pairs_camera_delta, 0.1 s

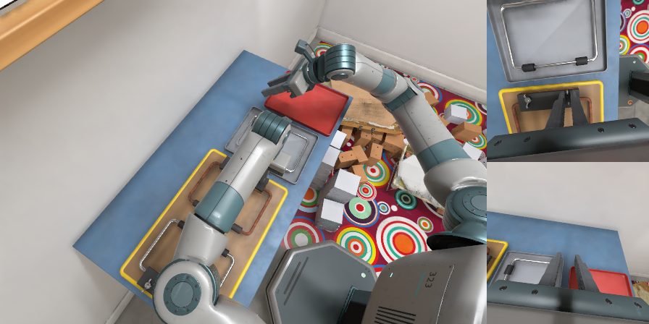R 87 -249 795, -60 0 80, 51 -77 39, 34. L 51 45 738, -3 43 90, 88 43 -18, 14. Camera 735, 3 -43 -90

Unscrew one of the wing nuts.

R: position x=+0 y=+0 z=+0 | L: position x=+0 y=+0 z=+0 rotation rx=+0.9 ry=-14.2 rz=-29.8 grip=-5
